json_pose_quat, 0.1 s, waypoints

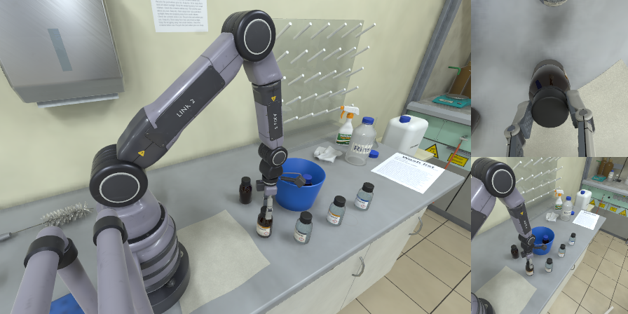R 356 -23 105, -1 0 -100, -39 -92 0, 33. Camera 24 -421 591, 42 75 -51, 87 -49 0
{"arm": {"position": [0.356, -0.023, 0.105], "rotation": [0.001, 0.980, -0.200, -0.003], "gripper": 0.033}}

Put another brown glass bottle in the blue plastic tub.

{"arm": {"position": [0.357, -0.023, 0.151], "rotation": [-0.003, 0.980, -0.199, -0.002], "gripper": 0.000}}
